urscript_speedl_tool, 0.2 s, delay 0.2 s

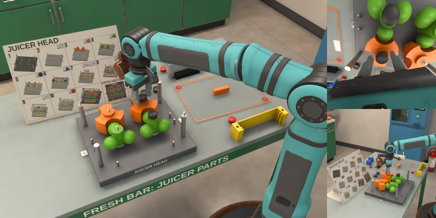R -85 760 880, 0 100 1, -67 1 -74, 49. Base. Camera 884, -1 68 73, 100 1 0

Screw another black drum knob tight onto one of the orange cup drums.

speedl(in_tool([-0.001, 0.001, 0.002, 0.00, -0.01, -2.03]), a=5)
rq_move(141)
set_base([0.000, 0.000, 0.00])
